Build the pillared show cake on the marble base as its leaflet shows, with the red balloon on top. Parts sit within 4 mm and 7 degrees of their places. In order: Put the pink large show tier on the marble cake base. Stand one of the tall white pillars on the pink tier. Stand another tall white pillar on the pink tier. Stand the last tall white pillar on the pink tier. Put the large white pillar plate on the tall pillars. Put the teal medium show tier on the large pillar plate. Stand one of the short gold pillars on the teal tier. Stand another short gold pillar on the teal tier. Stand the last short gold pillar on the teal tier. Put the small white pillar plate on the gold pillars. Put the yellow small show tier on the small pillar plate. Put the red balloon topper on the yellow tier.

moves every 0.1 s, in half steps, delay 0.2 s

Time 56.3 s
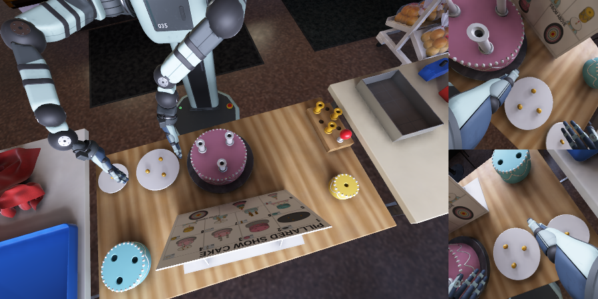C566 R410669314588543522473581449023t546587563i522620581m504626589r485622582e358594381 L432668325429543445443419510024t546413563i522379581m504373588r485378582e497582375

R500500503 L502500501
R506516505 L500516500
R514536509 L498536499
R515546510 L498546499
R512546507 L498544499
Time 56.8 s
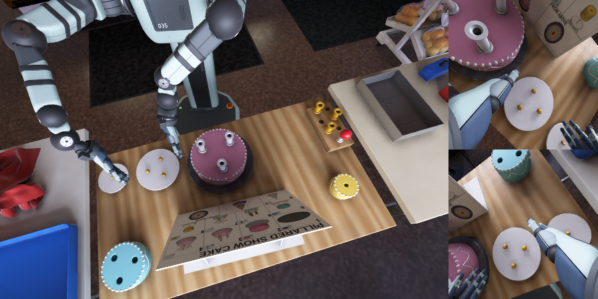C566 R411673315588543522473581448023t546587563i522620581m504626589r485622582e358596380 L432672325429544445442419510024t546413563i522379581m504373588r485378582e496585374

R512538507499500502500 L494534498
R518526510 L485522496
R522514514 L480512493
R525504513 L479502490m500498498
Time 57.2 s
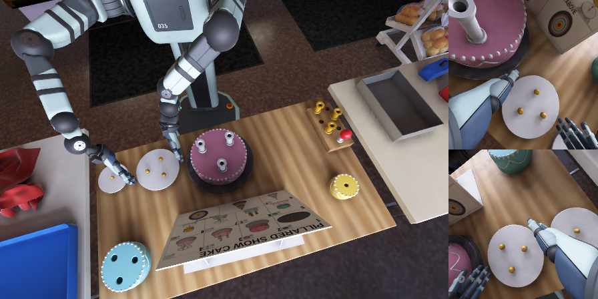C566 R413681316587543522473581448023t546587563i522620581m504626589r485622582e359600379 L431679324429543445443419510024t546413563i522379581m504373588r485378582e494590373

R521500512m499501498r500501499 L484498494m499499499
Rm499497503r500500499 Lm499500500r500502502
Rm498497503 L493498499m499501501
Rm499496503r499498502 Lr500504505
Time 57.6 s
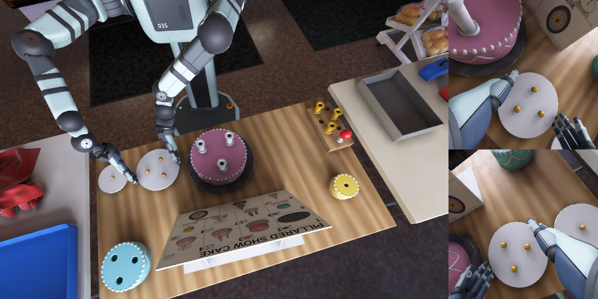C566 R416682317587545521471580448026t546587563i522620581m504631583r485624579e360600379 L428680323430545445441420510027t546413563i522379581m504368582r485375578e490592373

R511496509m498496503r499498502 L494496500r500504505
R511480509m498498500r500498502 L494478500m499503502
R512460507m499496503r500499501 L493458499m499503503r500505506
R514444509m499497501r501497502 L496440499m500503503
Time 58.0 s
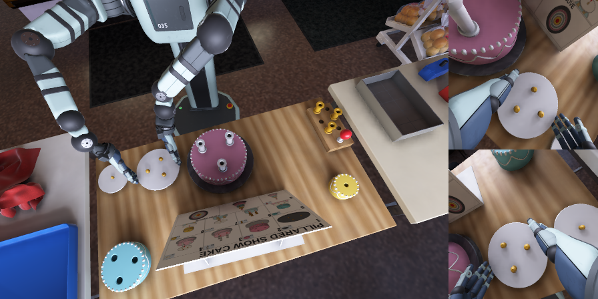C566 R416681317587545521471580448025t546587563i522620581m503630584r484623581e360599379 L428680323430545445441420509027t546413563i522379581m503368582r485375577e490591373

R518436510501500496500m500498500r501498501 L500434503498502506500m500504503r500506507
R527426515501506496500m500497501r501497502 L512424505498508506500m500505504r500507507
R539414519501512496500m500497503r501497502 L522414505498516506500r500507508
R548406524503516497500r501496503 L535404506498520506500m500503501
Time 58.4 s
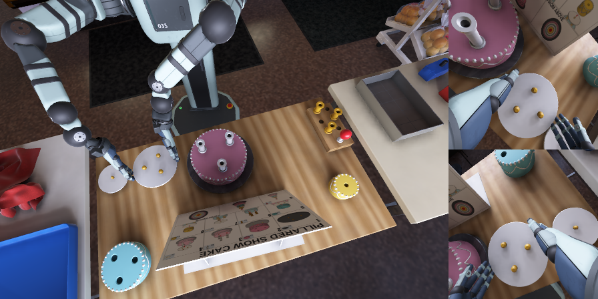C566 R417671318587545520470580448025t546587563i522620581m503630581r484624579e358593380 L429669323429545446441420510026t546413563i522379581m504369583r485376578e492585374

R558400528504518495500m499497505r501497502 L542398509499522504500m499506504r501506507
R572406532502520494500r501497502 L557402514499524504500m499505505r501507508
R584418534501520496500r502497501e515468504 L568416518498524506500r501508509
R603436536501520496500m499496505r502498500 L584436521499524507500m500505506
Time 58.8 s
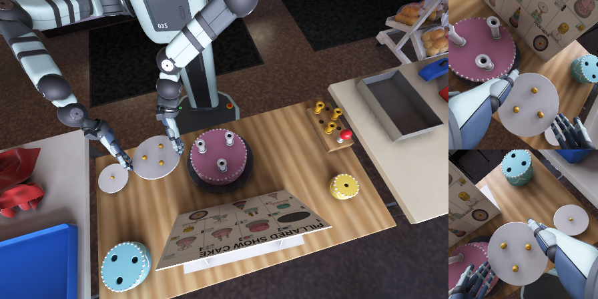C566 R427650322589545506463580454025t546587563i522620581m504630582r484624579e356580386 L440649325422546457443420518026t546413563i522379581m504370581r484376578e510569381

R613458540501522496500r502498500 L596456523500524506500m500505506r502508509
R619476542501522496500m499495507r501494505 L602476525499526504500m500505507r502509510
R621486542501520496500m499494508r501495505 L602486528498526506500r502509510
R621494542500520494500m499493509r501495507 L603494529498526506500
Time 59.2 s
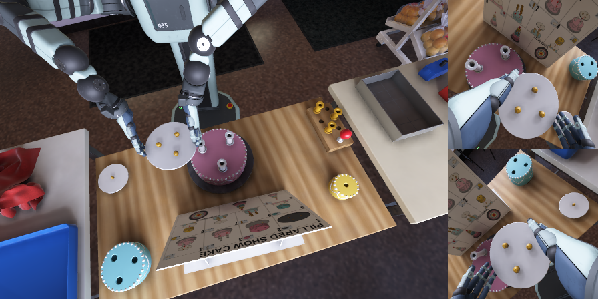C566 R444641327589545494456580459026t546587563i522620581m504632580r485626575e362576385 L457640328417546468446420526025t546413563i522379581m504371583r484377580e526565389

R621496542500520494500 L599496528499524507500m500505506r502509509
R619496542500520494500m499493510r501494508 L596496529500524506500
R613496540500520494500m499492510r501493509 L589496528499524504500m500504505
R589496531500516494500m499491511r500492510 L563494521499520504500m500505506r502509509
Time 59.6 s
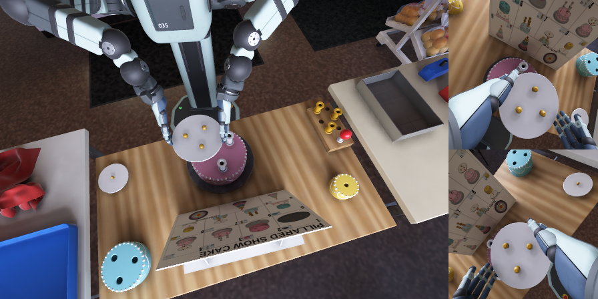C566 R467641334587546480450580466027t546587563i522620581m504633580r485626574e379571380 L480639334413545482451419534026t546413563i522379581m504370584r485378581e547568401

R560494522501510493500m499490512r500492510 L536496517500514506500
R534494513m499489512r500492510 L508494509m499507508
R516494506499500492500m499489512r500492511 L491496505r502510510
Rm499489512r501490512
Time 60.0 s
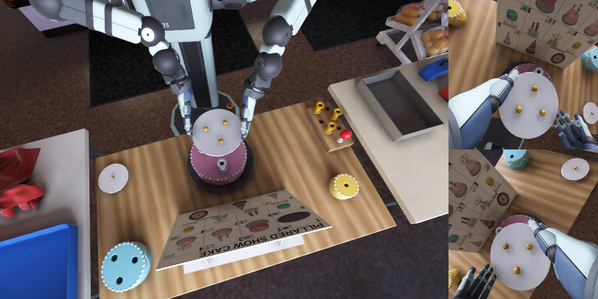C566 R481641339584547471446579472026t546587563i522620581m504632582r485625576e398569379 L495639337411546491455420539026t546413563i522379581m504369584r485377581e556571410

Rm499488513r501491511 Lm500508508
Rm499487513 Lr502511511
Rr501491510 Lm499508509
Lm499509509
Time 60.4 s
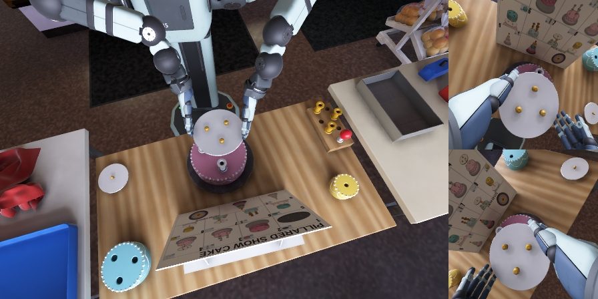C566 R481641339583547471446579472026t546587563i522620581m504631583r485625578e398569379 L495639337412546491454420539026t546413563i522379581m504370584r485377581e556571410

Rm499487513r500491510 Lr502512511
Rm499486513r501490510 Lm499510510
Rr501489511 Lr503512511
hold
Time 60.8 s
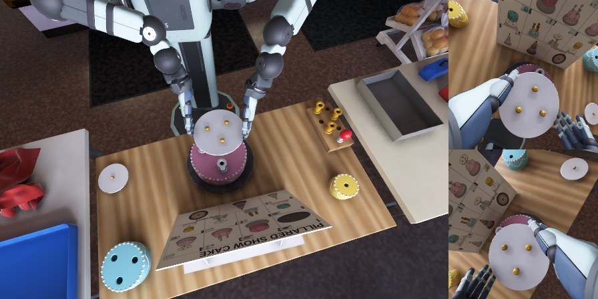C566 R481641339583547471446579472025t546587563i522620581m504630584r485624579e398569379 L495639337412546491454420539026t546413563i522379581m504370584r485378581e556571410

Rr501489511 Lm499509510r503512512
R514494499r501489511 L482496500498504509500m499510510
R512496479498502490500 L478498479498508509500
R509500461496504492500r501488511 L475502461497510510500
R507504454498504493500m499487512 L473506454498510512500m499510510
